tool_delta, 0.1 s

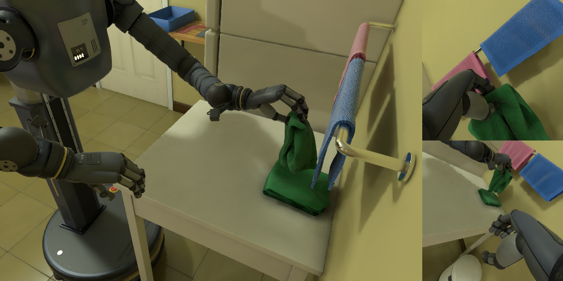R -170 470 427, 25 96 9, 91 -26 32, 41, tips 15 19 124, 21 75 125, 4 75 125, -12 76 121, -27 77 109. L 230 395 602, 79 47 -39, -42 88 21, 5, tips 15 -40 123, 22 -59 125, 4 -60 125, -12 -55 122, -27 -56 109. Base. Camera 1422, 2 61 79, 100 -4 0

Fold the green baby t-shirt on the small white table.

R500500500500500500501t500500500i500500500m500500500r500500500l500500500 L498495508503500500495t503487495i499509497m500505498r500500499l500500500 B500500500
